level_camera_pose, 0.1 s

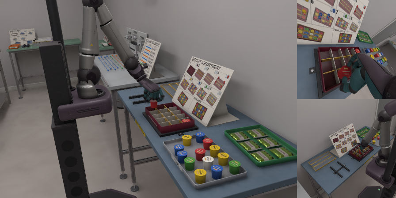R -10 517 1390, -2 100 5, 88 4 -47, 22, tips 17 21 107, 17 71 108, 6 45 64, -10 42 57, -21 41 52. Base. Camera 1460, -3 34 94, 100 7 0
R498629598498600505588504453022t500500500i500500500m500500500r500500500l500500500 B500500500

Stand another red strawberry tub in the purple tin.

R494631605497600506588506453006t500503498i501496498m500500501r500499500l500500501
